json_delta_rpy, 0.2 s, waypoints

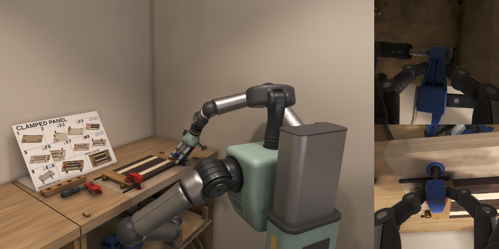R 546 136 915, 36 21 -91, -51 86 0, 19, tips 0 -20 144, 23 99 132, 0 17 146, -23 98 133. L 585 158 689, 90 -43 7, -3 9 100, 18, tips 0 19 143, 23 -78 145, 0 -17 146, -23 -79 145. Base. Camera -655 650 1413, 89 -39 -24, -40 -92 1

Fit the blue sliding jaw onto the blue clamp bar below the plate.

{"right": {"position": {"x": 1.4, "y": 0.3, "z": 0.1}, "rotation": {"roll": -0.3, "pitch": 0.3, "yaw": -0.1}, "grip": 0.04, "thumb": {"thumb_x": 0.0, "thumb_y": 24.7, "thumb_z": -11.8}, "index": {"index_x": 0.0, "index_y": -10.1, "index_z": 7.5}, "middle": {"middle_x": 0.0, "middle_y": -35.0, "middle_z": -20.0}, "ring": {"ring_x": 0.0, "ring_y": -8.4, "ring_z": 6.9}}, "left": {"position": {"x": -3.5, "y": 4.1, "z": 12.5}, "rotation": {"roll": 10.9, "pitch": 7.1, "yaw": 0.8}, "grip": 0.02, "thumb": {"thumb_x": 0.0, "thumb_y": -21.9, "thumb_z": -9.8}, "index": {"index_x": 0.0, "index_y": 0.3, "index_z": 0.1}, "middle": {"middle_x": 0.0, "middle_y": 35.5, "middle_z": -19.3}, "ring": {"ring_x": 0.0, "ring_y": 0.1, "ring_z": 0.1}}, "base": {"forward": -0.1, "left": 0.0, "turn_left": 0.0}}
